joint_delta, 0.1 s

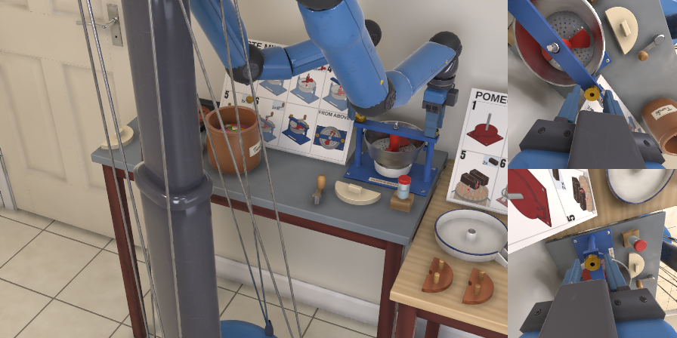R joints -9 27 69 0 -96 79, 588 -134 172, -1 0 -100, -94 -35 1, 44. L joints -22 17 84 0 -101 -92, 507 43 173, 0 0 -100, -91 40 0, 44. Torso joints 845. Base. Camera -722 -1023 1087, 52 65 -56, 77 -64 -3

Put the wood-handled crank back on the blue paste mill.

R499500522500477491500 L504493549500458511500 B500500500
